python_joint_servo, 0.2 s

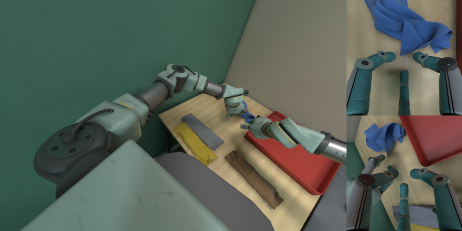R joints 87 28 -105 107 -154 64 72, 591 -36 100, 57 30 -77, -80 -3 -60, 25, tips 0 -21 147, 18 11 147, -18 10 147. L joints 83 18 -104 74 -137 57 -17, 695 59 49, 54 -16 -82, 18 -94 30, 37, tips 0 27 147, 23 -13 147, -23 -13 147. Torso joints 361. Base. Camera 86 49 591, 49 41 -77, 64 -77 0
right.servo_j([1.514, 0.495, -1.832, 1.867, -2.692, 1.124, 1.263])
right.gripper.move(0.025)
right.move_thumb(0.000, -0.021, 0.147)
right.move_index(0.018, 0.011, 0.147)
right.move_middle(-0.018, 0.010, 0.147)
left.servo_j([1.442, 0.317, -1.816, 1.291, -2.395, 0.990, -0.297])
left.gripper.move(0.037)
left.move_thumb(0.000, 0.027, 0.147)
left.move_index(0.023, -0.013, 0.147)
left.move_middle(-0.023, -0.013, 0.147)
torso.move(0.361)
base.move(0.000, 0.000, 0.000)

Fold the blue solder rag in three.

right.gripper.move(0.026)
left.servo_j([1.415, 0.274, -1.812, 1.200, -2.380, 0.935, -0.350])
left.gripper.move(0.038)
left.move_index(0.023, -0.014, 0.147)
left.move_middle(-0.024, -0.013, 0.147)
